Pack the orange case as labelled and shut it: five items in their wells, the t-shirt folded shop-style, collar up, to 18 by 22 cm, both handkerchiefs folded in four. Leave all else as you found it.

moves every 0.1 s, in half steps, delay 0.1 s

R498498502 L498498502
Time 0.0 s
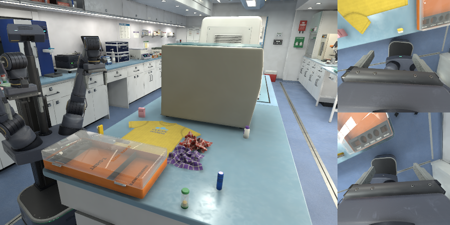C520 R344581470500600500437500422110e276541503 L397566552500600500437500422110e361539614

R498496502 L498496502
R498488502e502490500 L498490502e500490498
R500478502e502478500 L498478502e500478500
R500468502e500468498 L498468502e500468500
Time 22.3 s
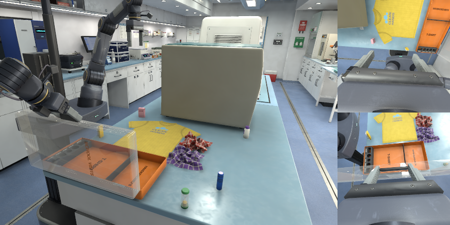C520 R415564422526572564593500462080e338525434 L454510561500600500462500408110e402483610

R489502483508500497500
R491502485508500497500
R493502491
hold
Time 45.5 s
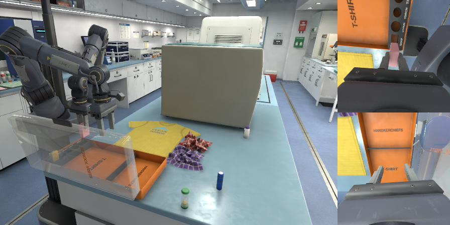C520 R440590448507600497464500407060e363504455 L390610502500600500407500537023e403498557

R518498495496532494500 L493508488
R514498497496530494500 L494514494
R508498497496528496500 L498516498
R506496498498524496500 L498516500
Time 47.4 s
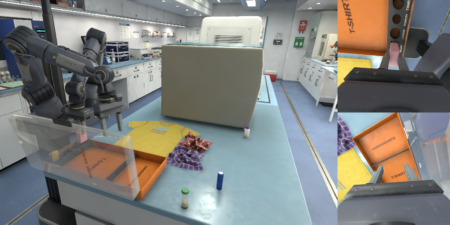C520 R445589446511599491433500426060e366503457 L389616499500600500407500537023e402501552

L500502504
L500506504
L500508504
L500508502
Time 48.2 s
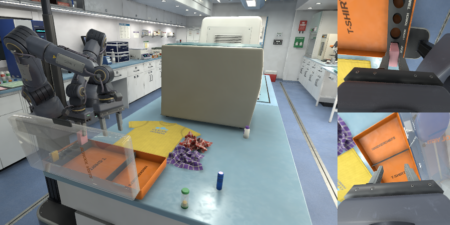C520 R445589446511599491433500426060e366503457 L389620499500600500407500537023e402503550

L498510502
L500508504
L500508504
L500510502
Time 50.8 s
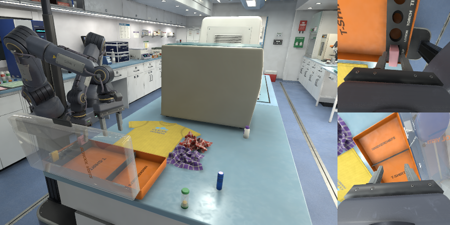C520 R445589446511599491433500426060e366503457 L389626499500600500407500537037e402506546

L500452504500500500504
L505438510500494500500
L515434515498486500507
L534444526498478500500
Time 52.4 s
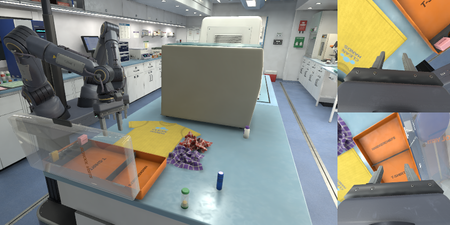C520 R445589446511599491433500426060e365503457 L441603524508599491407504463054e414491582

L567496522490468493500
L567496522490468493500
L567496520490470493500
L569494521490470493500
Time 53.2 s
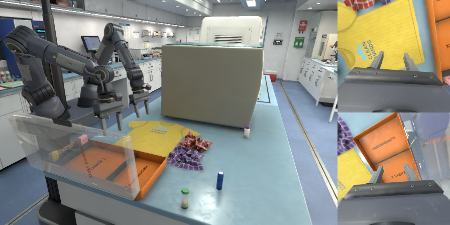C520 R445589446511599491433500426060e365503457 L470602531521596484433503426058e419493585

L575498513490468493500
L577498511490468493500
L580498509491470491503
L590498508491474485500
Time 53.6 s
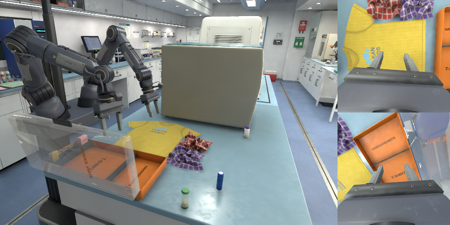C520 R445589446511599491433500426060e365503457 L487602533530594484453500412061e424497582

L594500504491478479500
L598504502491480477500
L602506499494480476500
L598506496493482478500
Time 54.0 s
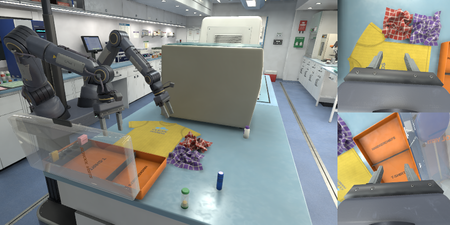C520 R445589446511599491433500426060e365503457 L512603533549586485469501405061e429503575

L595506494493484478503
L584508496493484482500
L572506495495486484500
L554504496497490488500
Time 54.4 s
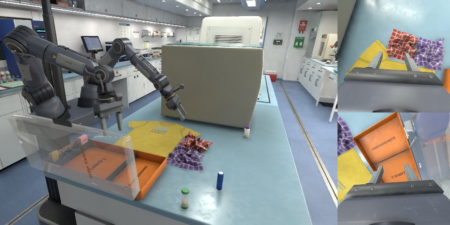C520 R445589446511599491433500426060e365503457 L528605532560579488479500402064e434514567

L536502498497494490500
L518500501
L504500500
hold
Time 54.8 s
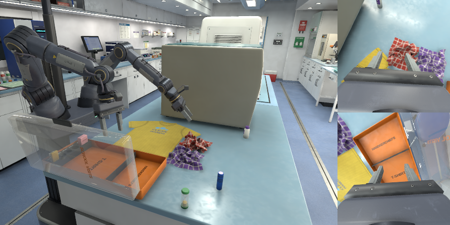C520 R445589446511599491433500426060e365503457 L533606531563577488482500402064e436517564

hold
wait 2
R498494502 L498494502
R498484502e504488498 L498482502e502488502
R498474502e504476498 L498472502e504478500
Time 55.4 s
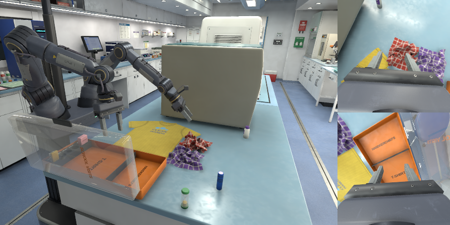C520 R445589446511599491433500426060e365502457 L533605531563577488482500402064e435516565

R498474502e504476498 L498476502e504480498
L498490502
hold
hold
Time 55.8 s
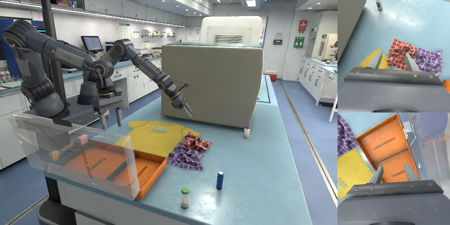C520 R445585446511599491433500426060e365498457 L533601531563577488482500402064e436513564

hold
hold
B500501500
B503509500
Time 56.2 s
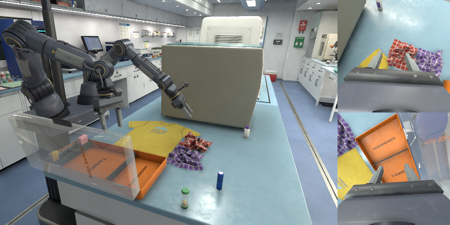C520 R445585446511599491433500426060e365498458 L533601531563577488482500402064e435513564

B508522500
L503500508 B513537501
B515546501
B516549501
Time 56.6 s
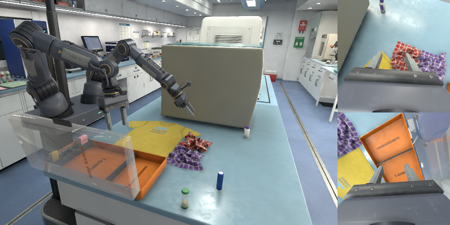C520 R453585455511599491433500425060e376498469 L541601541563577489482500402064e446513576

B515544501
R494498496 B512535500
B507520500
B505507500
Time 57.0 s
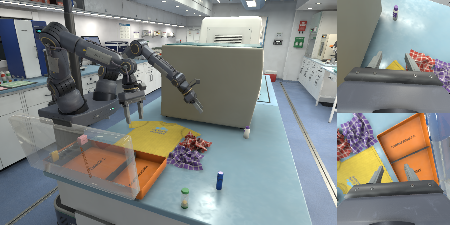C520 R466585470510599490433500425060e386498481 L554601556563577488482499402064e456513588

B511500501
B524500501
B537500500
B546500500
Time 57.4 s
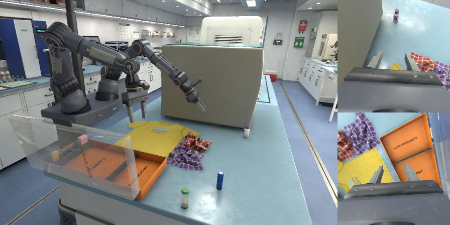C520 R472584467511599491434500425060e396499477 L559601553564576489482500402064e465513585

B552500500
B556500500
B553500501
B549500501
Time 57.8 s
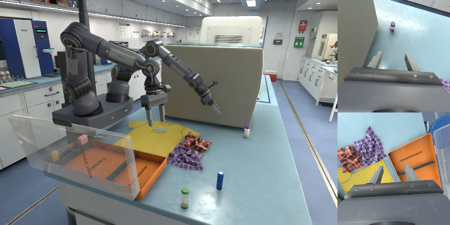C520 R497585457511599491434500425060e417498469 L585602543563577489483500402064e487513576

B542500500
B532500500
B520500500
hold
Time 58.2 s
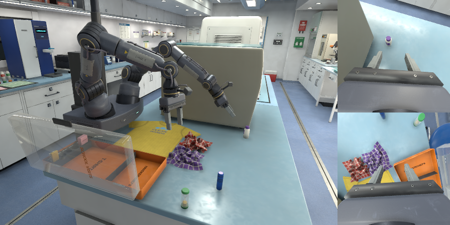C520 R510585452511599491434500425060e430498463 L598601538563577489483500402064e500512571

hold
hold
hold
hold
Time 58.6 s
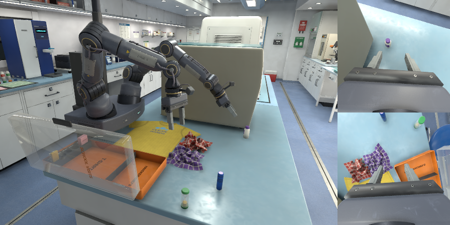C520 R510584452511599491434500425060e430498463 L598601538563576489483500402064e500513571

hold
hold
L498498502
hold
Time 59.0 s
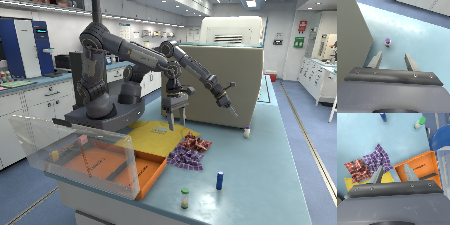C520 R510585452511599491434500425060e430498463 L598601538563576489483500402064e500513571

hold
hold
hold
R498498498
R501500480 L504502504
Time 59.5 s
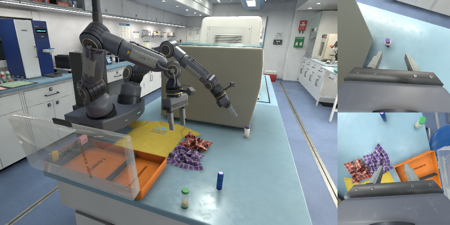C520 R510585452511599491434500425060e430498463 L598601538563577489483500402064e500513571

R505504456500502500497 L510506505
R508510432 L518512507
R510516414 L522516507
R510524408498502498500 L521518509
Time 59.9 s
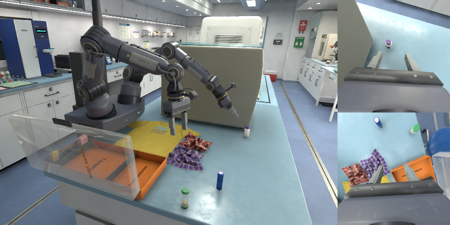C520 R512587438510599491433500426057e433504459 L602604539563577489483500402064e503517572

R508532410498504498500 L522518507500500500497
R508540414 L521520509500500500497
R507546418498502500500 L519524509
R505552422496504498500 L520524507
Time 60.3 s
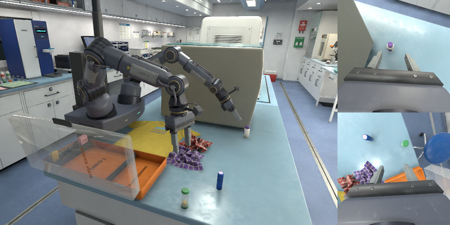C520 R514596418510599490432500427057e438515453 L607609541563577489483500402061e507522573

R503556430498504498497 L518526507
R502558442 L514522507
R501554460e517558481 L510520507
R500542476e511546485 L506512504
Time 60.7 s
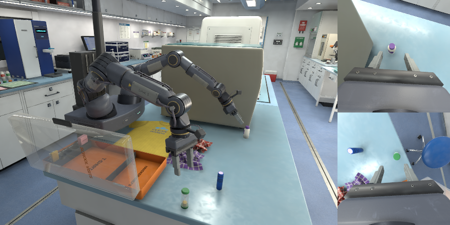C520 R515608405511599490430500428054e442527448 L610614542563577489483500402061e510528574

R497532484 L502510504
R500516494
R498504500498500500500 L500500504
hold
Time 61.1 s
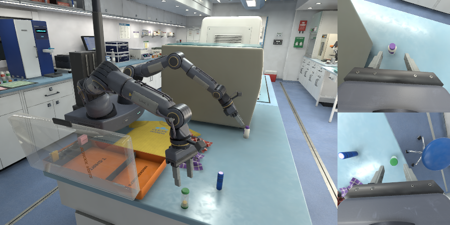C520 R515613403511599489430500428054e443531447 L611616542563577489483500402061e511529574

hold
R500496502
hold
R500500504 L500500502500500500496
R500508502 L506506502
R502520498500500500496 L514516503
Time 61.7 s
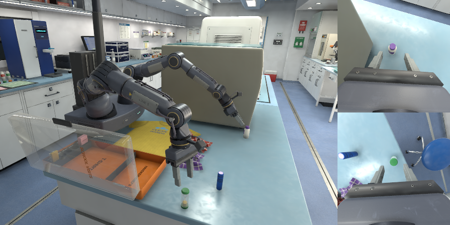C520 R515613403511599489430500428054e443532447 L611616542563577489483500402061e512530574

R504532496 L522528503500500500496
R504540496 L526536502
R502544498 L528540500500500500496
R502544498 L528538500
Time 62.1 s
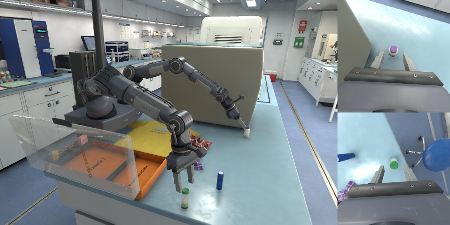C520 R516621402511599489430500428050e446538446 L616623542563577489483500401049e516542575

R500532500498500498496 L520526499500500498497
R498518502 L510516501
R498504502500500500496 L504504502
hold
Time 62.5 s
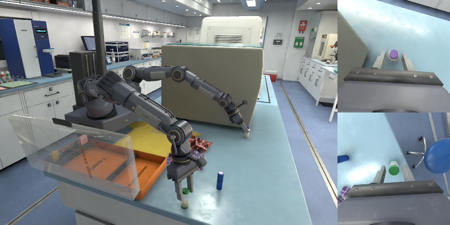C520 R516628401512599489430500428042e447541446 L620628541563577489483501401046e517550575

R500498502 L498498502
hold
R498498502500500500496 L498496502500500500496
L498498502
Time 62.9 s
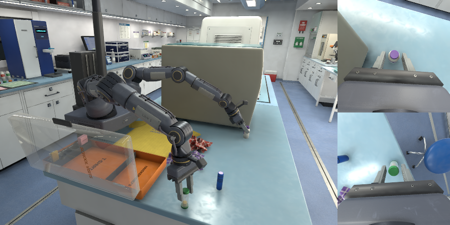C520 R517628401511599489431500428038e447541446 L621628541563577489483501401046e517550575

R498498504500500500496
L496498502498500500496
R498498502500500500496
L498498502500500500496
